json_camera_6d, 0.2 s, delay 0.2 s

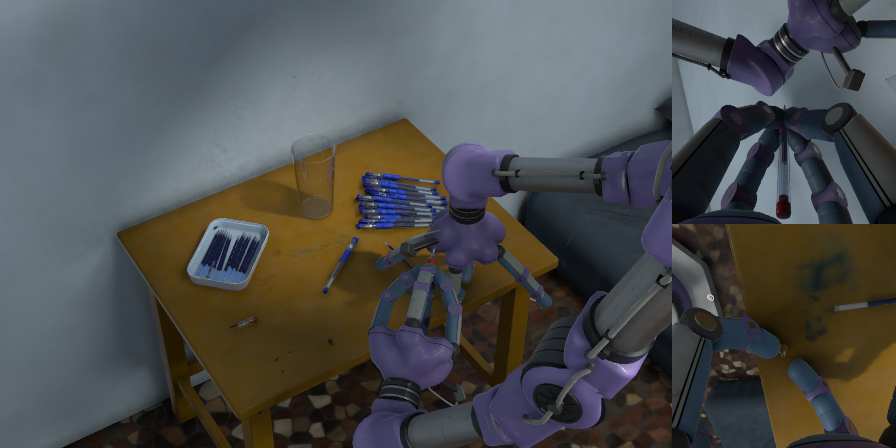R 219 114 1954, 3 73 68, 33 -65 68, 19, tips 0 -19 162, 146 0 158, 0 20 163, -145 0 158. L 141 82 1707, 25 -85 47, 8 50 86, 4, tips 0 11 178, 11 0 179, 0 -12 178, -13 0 178. Camera 1420, -3 -73 -68
{"right": {"position": [0.219, 0.114, 1.954], "rotation": [-0.942, -0.207, 0.264, 0.334, -0.650, 0.683], "gripper": 0.019, "thumb": [0.000, -0.019, 0.162], "index": [0.146, 0.000, 0.158], "middle": [0.000, 0.020, 0.163], "ring": [-0.145, 0.000, 0.158]}, "left": {"position": [0.141, 0.082, 1.707], "rotation": [0.966, 0.176, -0.191, 0.079, 0.501, 0.862], "gripper": 0.004, "thumb": [0.000, 0.011, 0.178], "index": [0.011, 0.000, 0.179], "middle": [0.000, -0.012, 0.178], "ring": [-0.013, 0.000, 0.178]}}

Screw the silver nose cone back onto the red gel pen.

{"right": {"position": [0.218, 0.115, 1.955], "rotation": [-0.942, -0.210, 0.262, 0.334, -0.649, 0.683], "gripper": 0.019, "thumb": [0.000, -0.019, 0.162], "index": [0.145, 0.000, 0.158], "middle": [0.000, 0.020, 0.162], "ring": [-0.145, 0.000, 0.158]}, "left": {"position": [0.141, 0.082, 1.707], "rotation": [0.966, 0.176, -0.191, 0.079, 0.501, 0.862], "gripper": 0.000, "thumb": [-0.004, -0.010, 0.164], "index": [-0.020, 0.001, 0.156], "middle": [0.000, 0.015, 0.159], "ring": [0.017, 0.001, 0.158]}}
